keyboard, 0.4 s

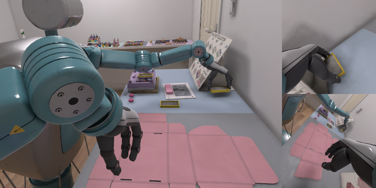R -49 252 286, 0 100 0, 45 0 89, 26, tips 15 26 124, 24 67 126, 6 67 125. L 368 372 918, 1 100 -1, -100 1 -4, 83, tips 16 0 125, 24 -99 126, 6 -97 125. Base. Camera 418, -2 39 92, 100 6 0

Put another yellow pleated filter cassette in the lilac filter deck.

L> a80 r37 w8 e2 x15
